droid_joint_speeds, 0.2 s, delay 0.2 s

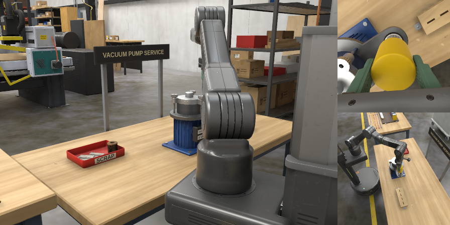R joints 58 63 26 0 91 -17, 385 -650 284, 0 0 -100, -66 -75 0, 57. Torso joints 474. Base. Camera -197 708 514, 50 -83 -25, -86 -51 0

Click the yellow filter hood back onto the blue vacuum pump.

[0.00, 0.01, 0.04, 0.00, -0.05, 0.00, 0.56, 0.000, 0.000, 0.000, 0.00]
